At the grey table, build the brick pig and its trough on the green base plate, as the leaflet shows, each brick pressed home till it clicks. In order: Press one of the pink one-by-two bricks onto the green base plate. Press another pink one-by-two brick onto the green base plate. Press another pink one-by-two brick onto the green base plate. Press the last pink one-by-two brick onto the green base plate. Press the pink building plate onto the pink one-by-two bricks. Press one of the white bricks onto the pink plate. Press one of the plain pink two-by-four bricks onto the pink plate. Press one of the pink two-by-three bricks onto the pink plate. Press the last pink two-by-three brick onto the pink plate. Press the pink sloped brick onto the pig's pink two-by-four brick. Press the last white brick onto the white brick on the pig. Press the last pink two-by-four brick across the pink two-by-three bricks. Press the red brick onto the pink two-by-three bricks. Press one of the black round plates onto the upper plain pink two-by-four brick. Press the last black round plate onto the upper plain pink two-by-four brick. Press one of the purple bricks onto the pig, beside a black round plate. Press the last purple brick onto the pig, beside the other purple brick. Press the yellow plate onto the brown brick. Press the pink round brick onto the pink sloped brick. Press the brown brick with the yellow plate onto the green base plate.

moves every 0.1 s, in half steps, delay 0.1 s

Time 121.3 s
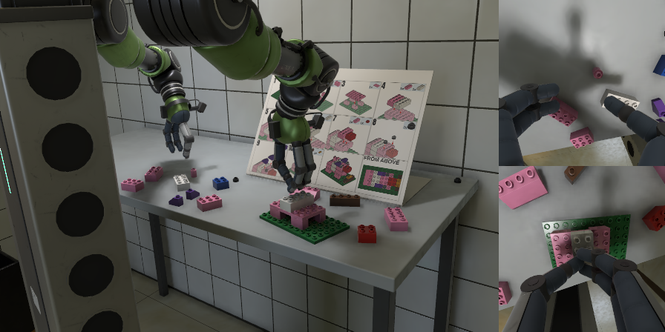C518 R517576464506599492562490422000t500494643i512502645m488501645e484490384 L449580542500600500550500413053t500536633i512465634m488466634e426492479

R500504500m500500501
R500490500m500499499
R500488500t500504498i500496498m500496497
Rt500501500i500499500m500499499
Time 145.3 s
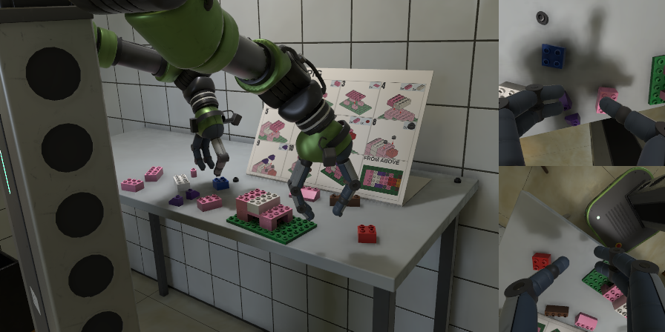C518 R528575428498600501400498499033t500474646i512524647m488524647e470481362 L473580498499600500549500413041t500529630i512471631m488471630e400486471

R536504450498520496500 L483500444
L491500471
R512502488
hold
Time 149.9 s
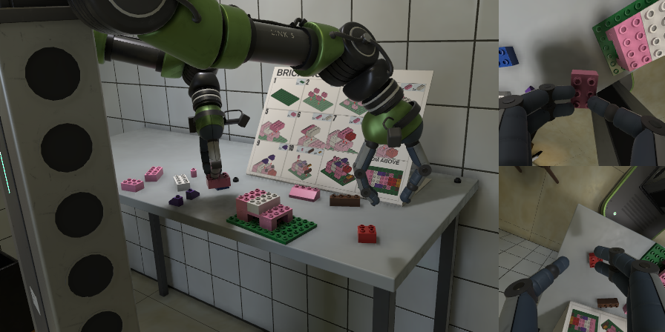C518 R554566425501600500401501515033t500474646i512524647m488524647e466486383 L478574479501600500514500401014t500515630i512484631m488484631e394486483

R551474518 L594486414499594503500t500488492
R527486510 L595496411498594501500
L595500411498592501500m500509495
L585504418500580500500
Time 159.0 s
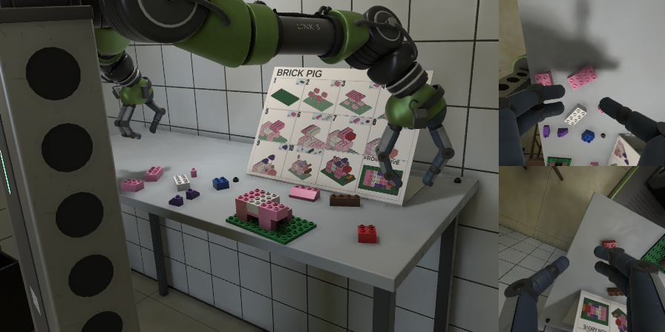C518 R562562429501600500401501515033t500474646i512524647m488524647e472489388 L426568540504600500562497579040t500529629i512472631m488472630e442484453

L472568385501474506500
L479550413500476504500
L487534440500482504500
L491518467499488503500
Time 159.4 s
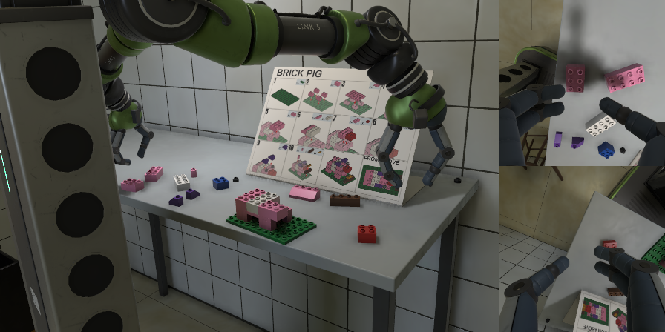C518 R563562429501600500401501515033t500474646i512524647m488524647e472489388 L422578522502600501550498586040t500529629i512472631m488472630e460479452

L495510485
hold
hold
hold
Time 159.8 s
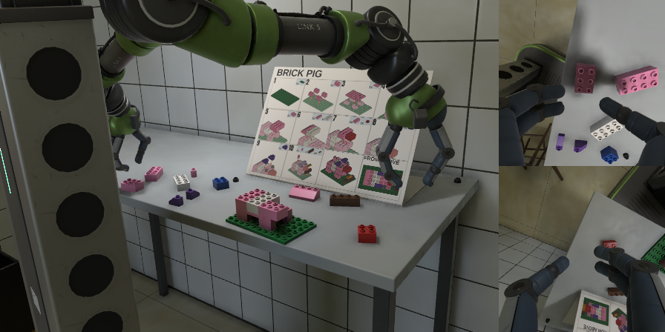C518 R563562429501600500401501515033t500474646i512524647m488524647e472489388 L421580519501600501547499588040t500529629i512472631m488472630e466478455

L497512499t500497500i500505499m500504500
L498524501t500496500m500505500
L498540501t500496501i500505500m500505500
L498548501t500496501i500505500m500505500
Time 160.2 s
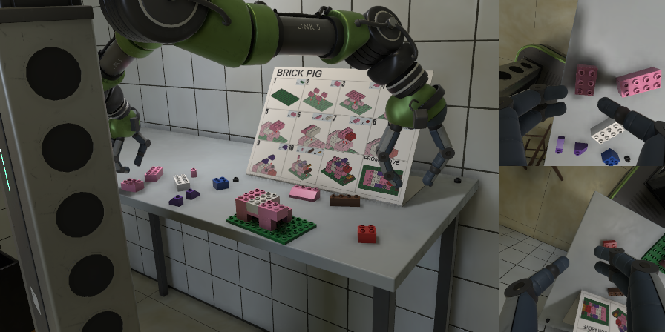C518 R563562429501600500401501515033t500474646i512524647m488524647e472489388 L421582519501600501547499588034t500527629i512476630m488475630e465478456

L498548501t500496500m500504500
L498540501t500498500i500501500m500501500
Lt500495498i500504499m500504499
L500512500t500499500i500501500m500501500
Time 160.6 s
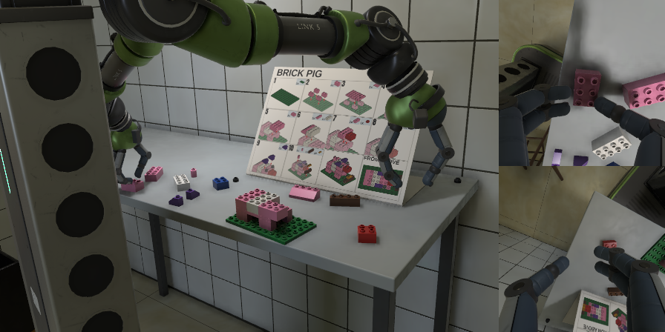C518 R562562429501600500401501515033t500474646i512524647m488524647e472489388 L421590520501600501547499588026t500523629i512480631m488479630e462480458

Lt500496498i500503499m500503499
Lt500500501i500499501m500499501
hold
hold
Lt500496501i500505500m500505500
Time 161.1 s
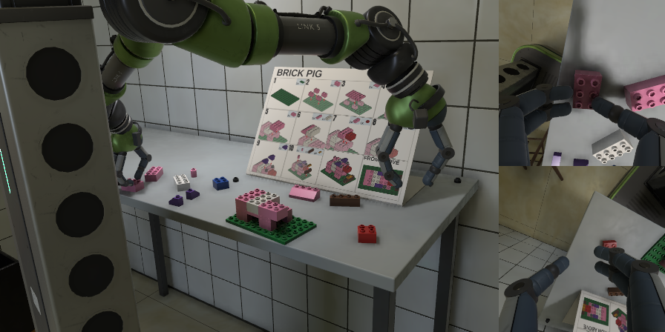C518 R563562429501600500401501515033t500474646i512524647m488524647e472489388 L421591520501600501547499588023t500520629i512481631m488480631e461481458

hold
Lt500495500i500506500m500505500
Lt500495500i500505500m500505500
Lt500495500i500500499m500500499
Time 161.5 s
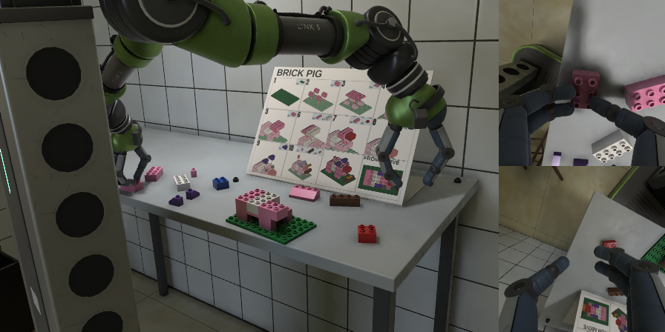C518 R563562429501600500401501515033t500474646i512524647m488524647e472489388 L421590520501600501547499588015t500517630i512485631m488484631e461481458

Lt500497498i500503498m500502498
Lt500493495i500506496m500506497
Lt500490492i500511494m500510495
Lt500489493
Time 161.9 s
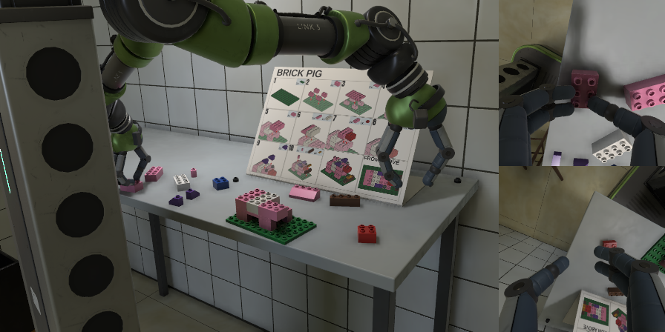C518 R563562429501600500401501515033t500474646i512524647m488524647e472489388 L421590520501600501547499588014t500516630i512484631m488484631e461481458

hold
Li500510495
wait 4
L498502501
hold
hold
L498488501500504500500
L499474503497510499500
L503462507496520497500
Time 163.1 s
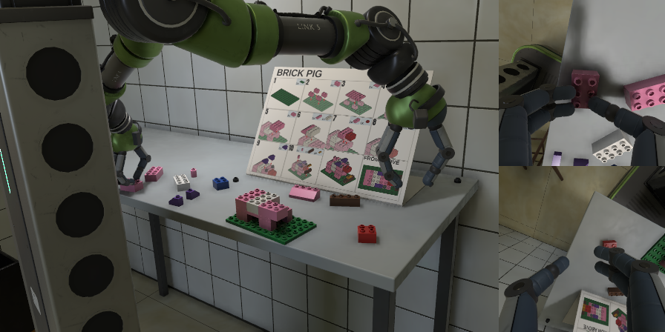C518 R563562429501600500401501515033t500474646i512524647m488524647e472489388 L421590520501600501548499588014t500516629i512484631m488485630e461481458

L510454517496532495500
L525442539496552495500
L537430560495572494500
L548420579493586490500
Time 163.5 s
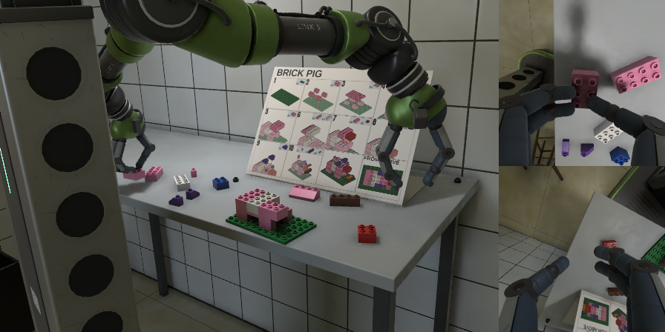C518 R563562429501600500401501515033t500474646i512524647m488524647e472489388 L423582523502600498564500577014t500516629i512484631m488485630e458481455

L555414589492592488500
L560410595494596487500
L564406598498596486500
L567406595508594483500
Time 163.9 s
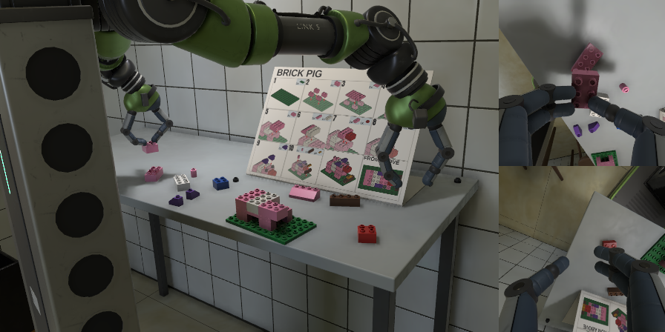C518 R562562429501600500401501515033t500474646i512524647m488524647e472489388 L432569537505600493593498536014t500516629i512484631m488485630e440486456

L568406589518592483500
L571416571534588482500
L574426554543584480500
L581442526547584478500
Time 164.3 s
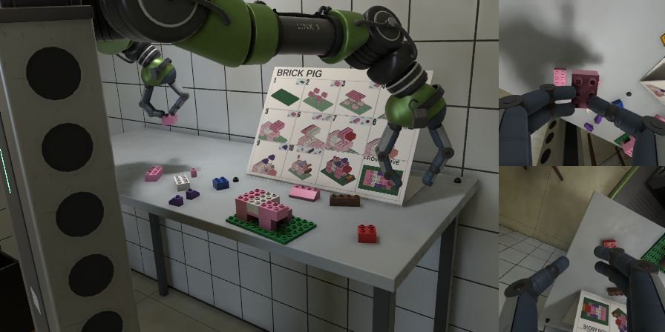C518 R562562429501600500401501515033t500474646i512524647m488524647e472489388 L443554551511599500598489485014t500516629i512484631m488485630e431490468

L587454506545584479500
L592470479542586482500
L591484459537588485500
L590498442532592487500
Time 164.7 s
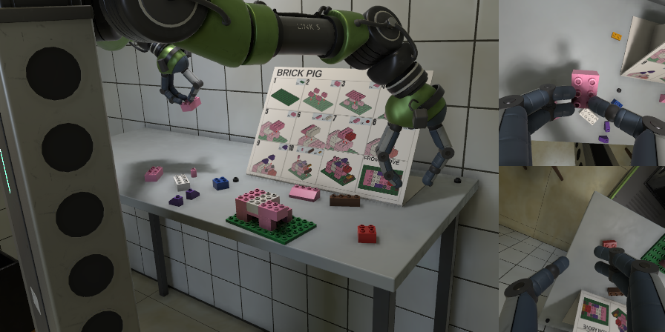C518 R562562429501600500401501515033t500474646i512524647m488524647e472489388 L457547553525595516579490440014t500516629i512484631m488485630e428490469

L589508430528594489500
L589516421524594491500
L592518413523594492500
L596520408523594492500
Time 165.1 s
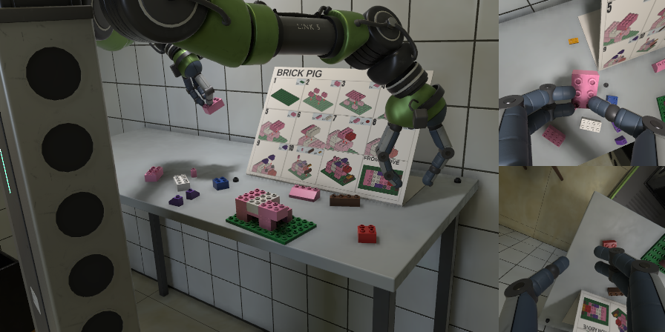C518 R562562429501600500401501515033t500474646i512524647m488524647e472489388 L472549542538591515538499408014t500516629i512484631m488485630e423490467

L601522404522594494500
L608522401518586496500
L614524394513576499500
L621524390504564505500
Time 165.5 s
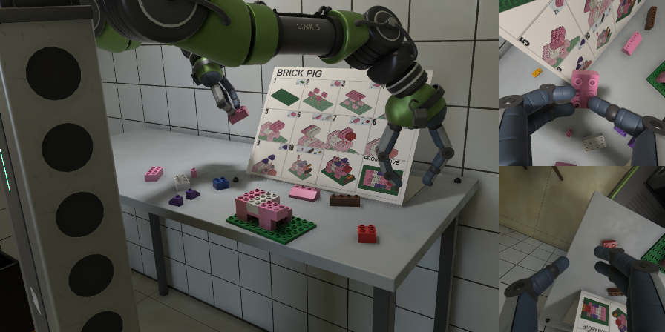C518 R562562429501600500401501515033t500474646i512524647m488524647e472489388 L489552527545589504489510401014t500516629i512484631m488485630e416490471

L624524387501552513500
L628522387499542521500
L627522385499536527500
L624524382501532530500
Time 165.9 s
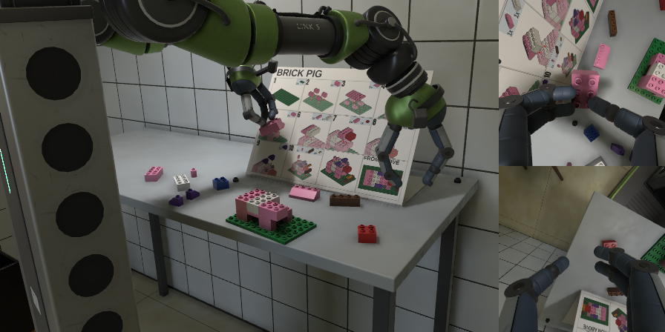C518 R562562429501600500401501515033t500474646i512524647m488524647e472489388 L509556509538592493460510409014t500516629i512484631m488485630e419492484

L616528375505530535500
L591536364509528538500
L560544355512528539500
L512550357512526534500
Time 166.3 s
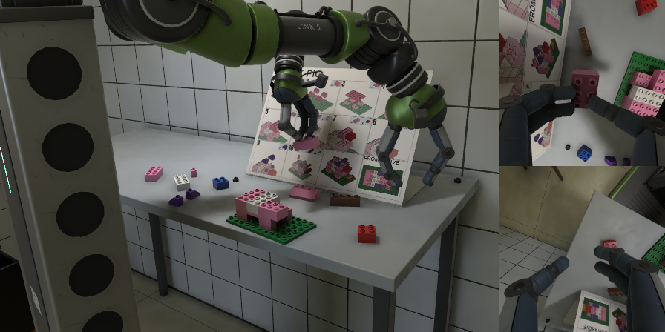C518 R563562429501600500401501515033t500474646i512524647m488524647e472489388 L526562489518598491444503417014t500516629i512484631m488485630e440492492

L475554366513524527500
L449548391511522519500
L443540416510518511500
L449530442505514506500
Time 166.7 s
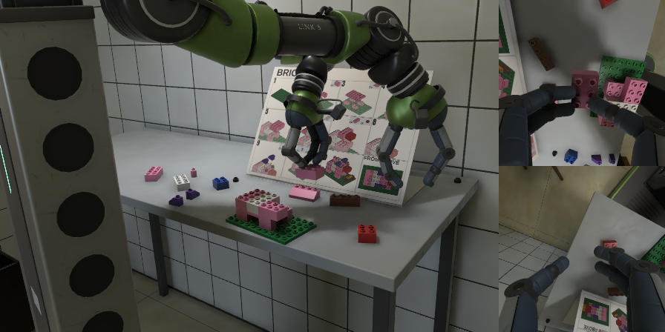C518 R563562429501600500401501515033t500474646i512524647m488524647e472489388 L523570469502600497433499426014t500516629i512484631m488485630e451490488

L457524460504510503500t500492495i500508496m500506497
L465522472504508503500
L468522480
L471526485
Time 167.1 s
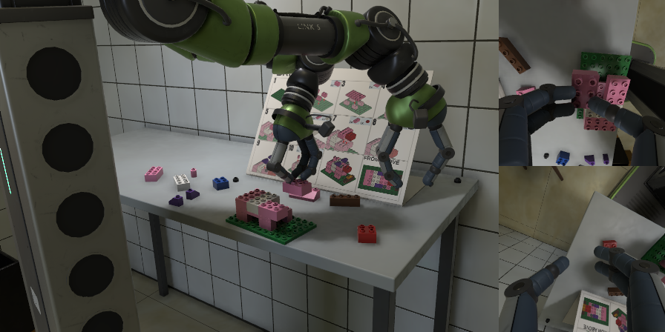C518 R563562429501600500401501515033t500474646i512524647m488524647e472489388 L516575462499600500428499430014t500516629i512484631m488485630e449490486

L472528491
L473528495
L477524498
L482516500
